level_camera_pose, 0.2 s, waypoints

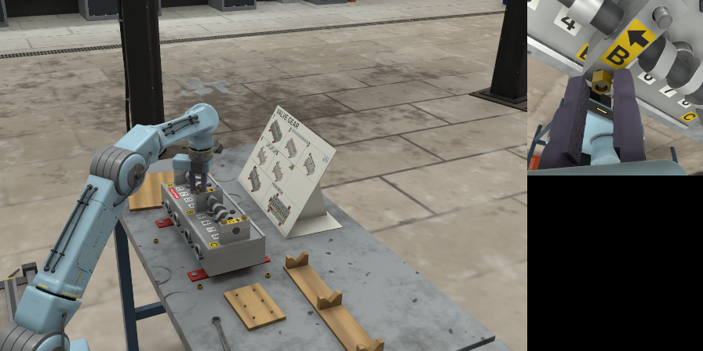R -160 737 1447, 0 100 -1, 97 0 -22, 20. Base. Camera 922, 1 43 90, 100 -1 0
R460684612500600499597500478020 B500500500

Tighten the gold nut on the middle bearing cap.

R460684614499600499581501558020 B500501500
